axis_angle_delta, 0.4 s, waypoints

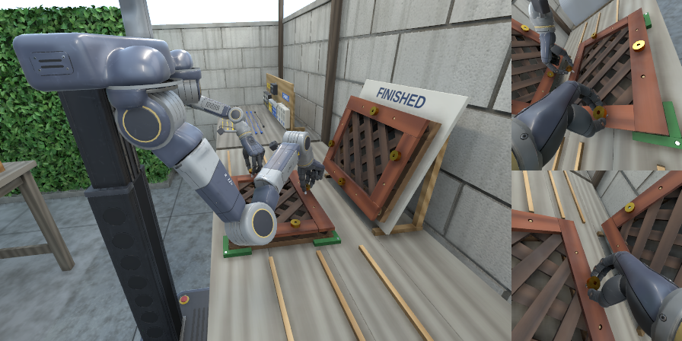R 488 73 84, 1 0 -100, 70 71 1, 21, tips 15 28 124, 24 66 125, 7 64 125, -10 43 56, -22 42 51. L 306 254 84, 0 0 -100, -50 87 0, 22, tips 16 -29 124, 24 -65 126, 6 -65 125, -10 -43 56, -22 -42 51. Base. Camera 221 -696 536, 9 90 -43, 99 -12 -4

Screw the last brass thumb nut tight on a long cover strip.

right position: 0.0 0.0 -1.0; gripper: 0.7; thumb: 0.1 1.3 -0.3; index: -0.1 -0.6 -0.1; middle: 0.0 -0.5 -0.2; ring: 0.0 -0.1 0.1; little: 0.0 0.0 0.0
left position: 0.0 0.1 -1.0; rotation: 0.89 -0.46 0.00 0.4; gripper: 0.7; thumb: 0.1 -1.3 -0.3; index: -0.2 1.1 -0.3; middle: 0.0 0.4 -0.1; ring: 0.0 0.0 0.0; little: 0.1 0.1 0.0
base: 0.0 0.0 0.0
